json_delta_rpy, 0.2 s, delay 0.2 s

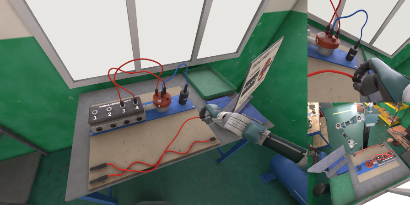R 527 -281 129, 26 15 -95, 97 -2 26, 13, tips 14 30 124, 25 57 126, 6 59 125, -10 43 56, -22 42 51. Base. Camera 131 -6 681, 67 0 -74, -1 -100 0

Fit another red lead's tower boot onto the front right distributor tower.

{"arm": {"position": {"x": 10.0, "y": 14.2, "z": 15.7}, "rotation": {"roll": 6.7, "pitch": -2.0, "yaw": -4.4}, "grip": 0.00}}
